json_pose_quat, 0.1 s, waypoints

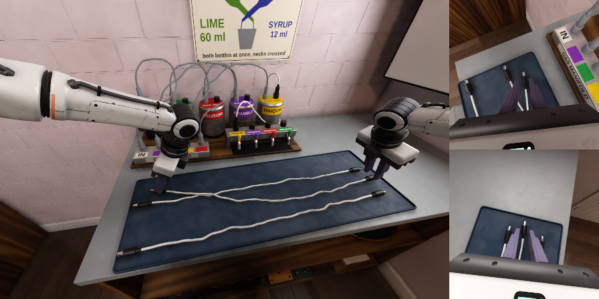R 476 -552 50, 7 -42 -91, -99 -17 0, 24. L 499 157 50, 8 42 -90, 98 -18 0, 27. Base. Camera 154 -9 470, 76 -8 -65, -11 -99 0
{"right": {"position": [0.476, -0.552, 0.050], "rotation": [0.139, 0.748, -0.628, 0.165], "gripper": 0.024}, "left": {"position": [0.499, 0.157, 0.050], "rotation": [0.140, -0.751, -0.623, -0.167], "gripper": 0.027}, "base": [0.000, 0.000, 0.000]}

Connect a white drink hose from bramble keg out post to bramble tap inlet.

{"right": {"position": [0.478, -0.559, 0.048], "rotation": [0.130, 0.759, -0.614, 0.170]}, "left": {"position": [0.498, 0.162, 0.044], "rotation": [0.141, -0.747, -0.628, -0.166]}}
